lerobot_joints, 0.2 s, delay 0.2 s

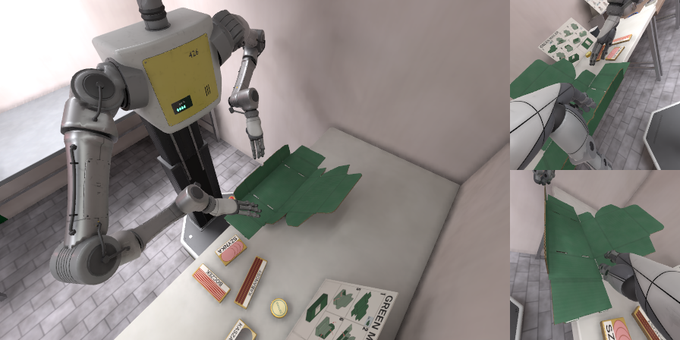R joints 44 48 -119 118 -31 -48 94, 316 -84 863, 5 5 -100, 63 77 7, 39, tips 31 105 101, 29 155 104, 5 165 110, -19 156 105. L joints -37 61 -54 140 -29 -40 46, 162 221 932, 0 0 -100, -83 55 0, 99, tips 9 5 134, 25 -109 136, 6 -110 135, -12 -111 131. Torso joints 920. Base. Camera 725 -343 1723, -45 45 -77, 75 66 -5
{"right_j1.pos": 44.3, "right_j2.pos": 47.5, "right_j3.pos": -119.3, "right_j4.pos": 118.5, "right_j5.pos": -30.7, "right_j6.pos": -48.4, "right_j7.pos": 94.0, "right_grip.pos": 38, "right_thumb_x.pos": 30.5, "right_thumb_y.pos": 104.9, "right_thumb_z.pos": 100.6, "right_index_x.pos": 28.8, "right_index_y.pos": 154.9, "right_index_z.pos": 104.4, "right_middle_x.pos": 5.2, "right_middle_y.pos": 165.3, "right_middle_z.pos": 110.3, "right_ring_x.pos": -18.9, "right_ring_y.pos": 156.4, "right_ring_z.pos": 105.3, "left_j1.pos": -37.1, "left_j2.pos": 61.0, "left_j3.pos": -53.8, "left_j4.pos": 139.9, "left_j5.pos": -28.9, "left_j6.pos": -40.4, "left_j7.pos": 46.4, "left_grip.pos": 95, "left_thumb_x.pos": 9.4, "left_thumb_y.pos": 5.4, "left_thumb_z.pos": 134.1, "left_index_x.pos": 24.7, "left_index_y.pos": -108.8, "left_index_z.pos": 135.7, "left_middle_x.pos": 6.4, "left_middle_y.pos": -110.4, "left_middle_z.pos": 135.4, "left_ring_x.pos": -11.5, "left_ring_y.pos": -110.7, "left_ring_z.pos": 131.3, "t1.pos": 919.8, "forward.pos": 0.0, "left.pos": 0.0, "turn_left.pos": 0.0}

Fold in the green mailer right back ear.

{"right_j1.pos": 47.7, "right_j2.pos": 49.5, "right_j3.pos": -115.1, "right_j4.pos": 103.7, "right_j5.pos": -34.6, "right_j6.pos": -25.3, "right_j7.pos": 96.8, "right_grip.pos": 38, "right_thumb_x.pos": 30.2, "right_thumb_y.pos": 105.2, "right_thumb_z.pos": 100.3, "right_index_x.pos": 28.8, "right_index_y.pos": 155.2, "right_index_z.pos": 104.0, "right_middle_x.pos": 5.1, "right_middle_y.pos": 165.3, "right_middle_z.pos": 110.2, "right_ring_x.pos": -18.9, "right_ring_y.pos": 156.5, "right_ring_z.pos": 105.2, "left_j1.pos": -8.9, "left_j2.pos": 69.0, "left_j3.pos": -62.6, "left_j4.pos": 139.2, "left_j5.pos": -3.8, "left_j6.pos": -39.2, "left_j7.pos": 36.3, "left_grip.pos": 71, "left_thumb_x.pos": 11.4, "left_thumb_y.pos": -5.5, "left_thumb_z.pos": 133.9, "left_index_x.pos": 24.7, "left_index_y.pos": -96.3, "left_index_z.pos": 135.8, "left_middle_x.pos": 6.4, "left_middle_y.pos": -96.1, "left_middle_z.pos": 135.4, "left_ring_x.pos": -11.5, "left_ring_y.pos": -96.9, "left_ring_z.pos": 131.2, "t1.pos": 919.4, "forward.pos": -0.1, "left.pos": 0.0, "turn_left.pos": 0.0}
